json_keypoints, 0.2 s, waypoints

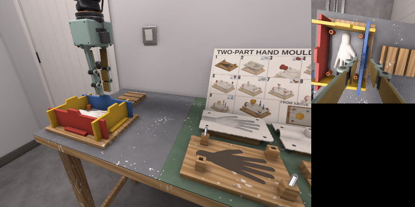R 771 193 132, 1 0 -100, 78 -63 0, 34. Camera 164 131 308, 88 -24 -41, -27 -96 -2
{"arm": {"points": [770.1, 192.7, 252.5, 749.5, 209.7, 132.4, 791.9, 175.7, 132.6]}}

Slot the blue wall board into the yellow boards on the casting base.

{"arm": {"points": [769.9, 193.2, 321.0, 722.1, 231.0, 200.9, 818.4, 155.1, 201.2]}}
